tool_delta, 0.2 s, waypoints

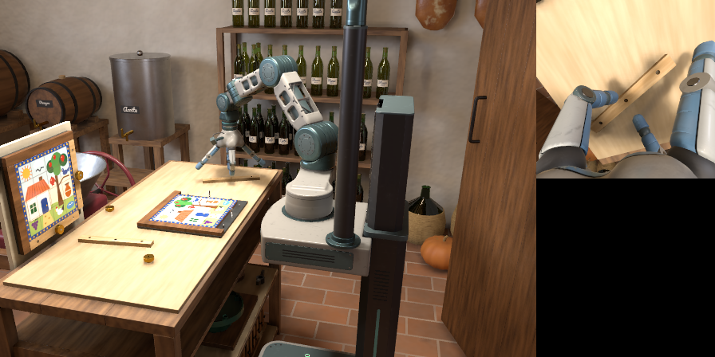R -143 628 1786, 0 100 0, -18 0 98, 42, tips 0 -30 158, 125 0 138, 0 31 158, -124 0 138. Base. Camera 1510, 0 35 94, 100 0 0

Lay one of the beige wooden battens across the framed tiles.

R500500526500500500491t500505500i500500500m500495500r500500500 B500500500
